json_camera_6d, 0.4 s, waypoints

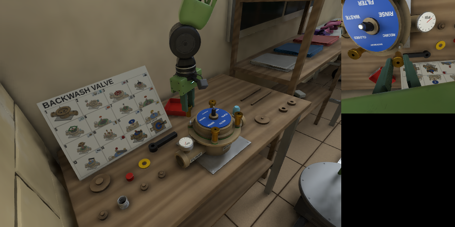R 65 -17 654, 11 81 57, -67 49 -56, 26. Base. Camera 529, -11 -81 -57
{"arm": {"position": [0.065, -0.017, 0.654], "rotation": [0.735, 0.323, -0.597, -0.670, 0.486, -0.562], "gripper": 0.026}, "base": [0.000, 0.000, 0.000]}

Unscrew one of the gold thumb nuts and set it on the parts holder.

{"arm": {"position": [0.056, -0.025, 0.691], "rotation": [0.230, 0.538, -0.811, -0.967, 0.220, -0.128], "gripper": 0.018}, "base": [0.000, 0.000, 0.000]}
